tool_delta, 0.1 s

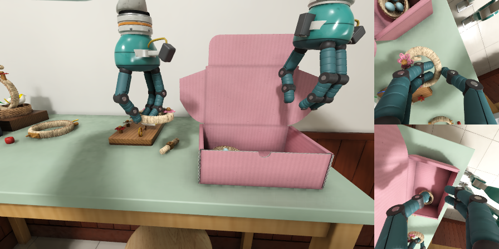R 212 60 330, -10 99 1, 25 4 -97, 29, tips 0 -23 145, 12 23 147, -12 24 147. L -91 98 353, 0 100 0, -60 0 -80, 13, tips 0 16 145, 12 -14 146, -12 -14 146. Base. Head 5 19. Camera 224, 0 32 95, 100 0 0

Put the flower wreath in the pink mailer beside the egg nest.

R544501465501494512490t500505500i500495500m500496500 L549472487500500510487t500493498i500505498m500506498 B500500500
